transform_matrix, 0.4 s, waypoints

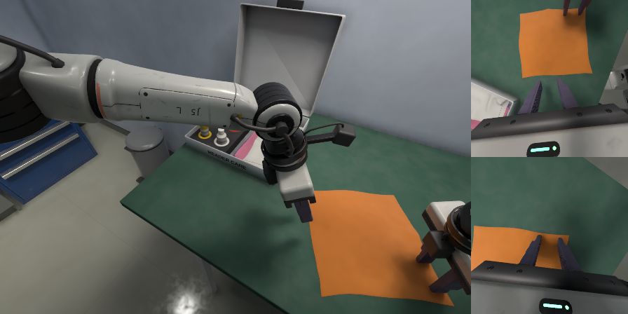R 238 -414 17, -5 -27 -96, -98 20 0, 42. L 372 -174 85, -3 -37 -93, -100 8 0, 40. Base. Head -5 46. Camera 150 -7 482, 69 -6 -72, -9 -100 0
right matrix: -0.188 -0.981 -0.054 0.238 -0.944 0.196 -0.267 -0.414 0.272 0.001 -0.962 0.017; gripper: 0.042
left matrix: -0.073 -0.997 -0.032 0.372 -0.925 0.080 -0.371 -0.174 0.372 0.002 -0.928 0.085; gripper: 0.040
base: 0.000 0.000 0.000
head: -0.089 0.802

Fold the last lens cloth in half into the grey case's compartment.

right matrix: -0.188 -0.981 -0.052 0.243 -0.944 0.195 -0.266 -0.414 0.271 -0.001 -0.963 0.032
left matrix: -0.073 -0.997 -0.032 0.370 -0.925 0.080 -0.371 -0.177 0.372 0.002 -0.928 0.082
head: -0.087 0.802
